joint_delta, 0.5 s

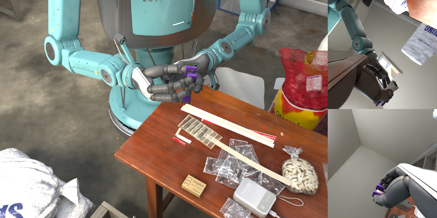R joints 20 19 -29 121 18 -5 101, 536 -23 302, 23 91 33, 97 -25 1, 25, tips 15 27 124, 21 67 125, 4 66 125. L joints 15 22 -42 121 -44 4 -37, 489 -13 219, 95 -23 23, 25 96 -9, 42, tips 15 -18 124, 21 -75 125, 4 -75 125. Torso joints 95. Camera 987 -169 725, -65 14 -75, 20 98 0

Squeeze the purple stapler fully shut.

R736708291419638638631482t503528490i499481494m500489497 L672601467431586652616499t500499500i500500500m500501500
